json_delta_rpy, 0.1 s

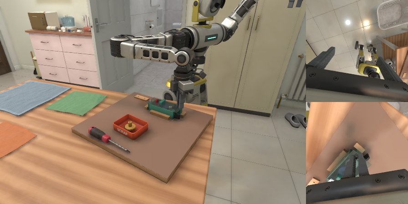R 263 -403 1002, 0 0 -100, 94 -34 0, 9. L 386 265 1375, 0 0 -100, 0 -100 0, 110. Base. Camera 733 -957 1400, -67 57 -47, 65 76 0

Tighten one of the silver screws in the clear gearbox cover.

{"right": {"grip": 0.19}}
